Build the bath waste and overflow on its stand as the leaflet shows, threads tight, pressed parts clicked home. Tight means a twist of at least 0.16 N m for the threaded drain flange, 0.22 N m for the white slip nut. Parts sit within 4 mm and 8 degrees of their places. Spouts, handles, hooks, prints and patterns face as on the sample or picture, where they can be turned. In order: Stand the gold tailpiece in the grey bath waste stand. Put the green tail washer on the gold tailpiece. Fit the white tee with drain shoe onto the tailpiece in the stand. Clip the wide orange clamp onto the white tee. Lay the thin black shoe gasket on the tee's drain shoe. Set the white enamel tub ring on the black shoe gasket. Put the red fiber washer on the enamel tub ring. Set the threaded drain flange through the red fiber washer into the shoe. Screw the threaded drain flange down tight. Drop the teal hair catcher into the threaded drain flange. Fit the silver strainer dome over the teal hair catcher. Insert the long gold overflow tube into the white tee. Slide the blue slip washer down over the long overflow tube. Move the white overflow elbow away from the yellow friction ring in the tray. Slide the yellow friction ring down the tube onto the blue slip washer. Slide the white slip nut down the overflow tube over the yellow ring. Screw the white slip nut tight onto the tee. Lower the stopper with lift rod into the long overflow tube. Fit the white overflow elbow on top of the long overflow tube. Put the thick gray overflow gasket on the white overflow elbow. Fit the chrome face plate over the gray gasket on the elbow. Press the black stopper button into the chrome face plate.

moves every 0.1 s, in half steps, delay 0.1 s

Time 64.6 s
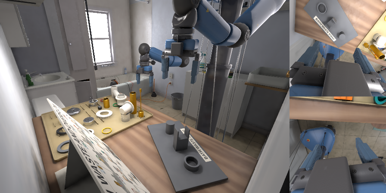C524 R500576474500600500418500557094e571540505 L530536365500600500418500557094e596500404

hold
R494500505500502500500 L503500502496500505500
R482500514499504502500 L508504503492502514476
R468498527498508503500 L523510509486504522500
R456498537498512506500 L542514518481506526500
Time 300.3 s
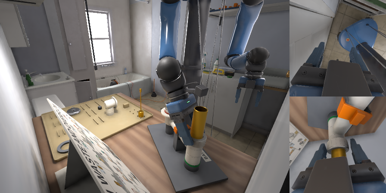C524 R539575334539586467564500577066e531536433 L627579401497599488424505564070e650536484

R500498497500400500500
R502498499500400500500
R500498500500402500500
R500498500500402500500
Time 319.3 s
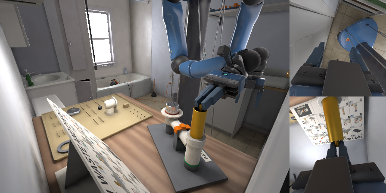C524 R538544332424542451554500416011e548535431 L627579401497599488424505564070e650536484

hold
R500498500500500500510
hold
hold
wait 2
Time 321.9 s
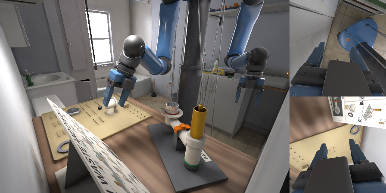C524 R467563371463593491426465442061e525537440 L627579401497599488424505564070e650536484

R456520576476552473500
R459516573474552474500
R463516573474552474500
R468514572474554474500
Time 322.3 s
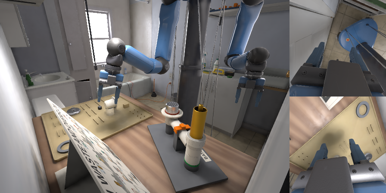C524 R457567388479596484404476483061e524538448 L627579401497599488424505564070e650536484

R471512570474554477500
R474510567472552478500
R477508565472552478500
R479506564471552479500
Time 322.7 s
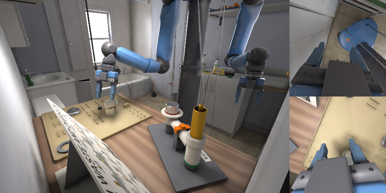C524 R451570403488595470404496527061e526539454 L627579401497599488424505564070e650536484

R482508562471552479500
R484510560471552479500
R488512555470548482500
R490512549471544484500
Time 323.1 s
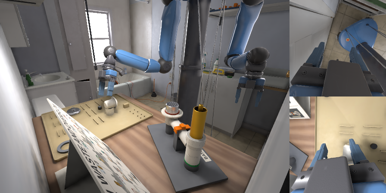C524 R447572417487587453423521560061e530540458 L627579401497599488424505564070e650536484

R495512535479534488500
R498512521485522493500
R501508509492510496500
hold
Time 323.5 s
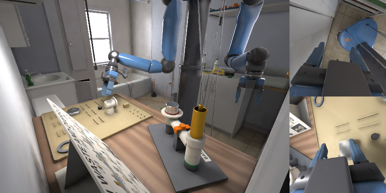C524 R446574424482580443441537571061e535540459 L627579401497599488424505564070e650536484

R500500500501500502500
hold
hold
R500510500
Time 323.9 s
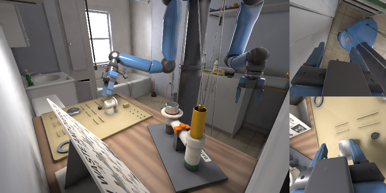C524 R446574424482580443441537572061e536540459 L627579401497599488424505564070e650536484

R498524501
R500530500
R500532500500498500500
R500530500
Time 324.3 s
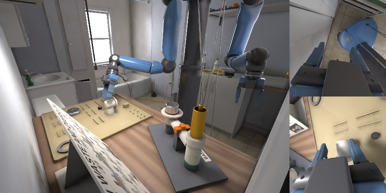C524 R446580424482580443441537571061e536540459 L627579401497599488424505564070e650536484

R500528500
R500526500
R500524500
R500518500
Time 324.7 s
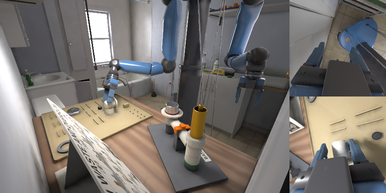C524 R446586424483580443440537571061e536540459 L627579401497599488424505564070e650536484

R500514500500500500460
R500506500500500500460
R500502500500500500460
hold
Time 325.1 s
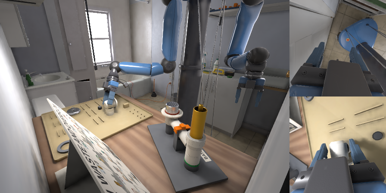C524 R446589424483580443440537571061e536540459 L627579401497599488424505564070e650536484

hold
R500498500500500500460
R500496500500500500490
R500486500500500500490
